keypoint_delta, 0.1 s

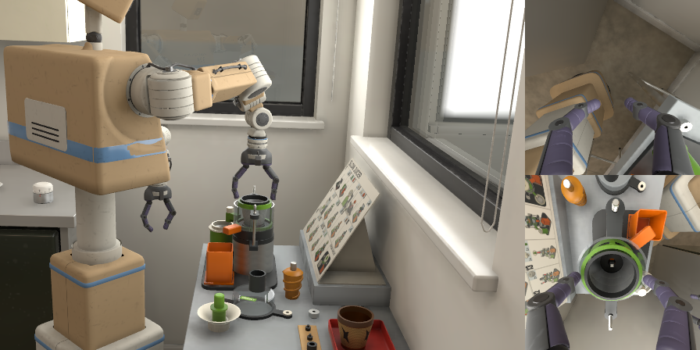R -4 516 1707, -1 100 -1, -100 -1 -2, 93, tips 0 -56 146, 0 55 147. L -326 693 1881, 0 100 -1, 87 0 50, 35, tips 0 26 146, 0 -26 146. Base. Camera 1525, 1 26 97, 100 -4 0

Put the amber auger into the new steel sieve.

R507485497495499500504499500t500500500i500499500 L500500500504500502496500498t500500500i500500500 B500500500
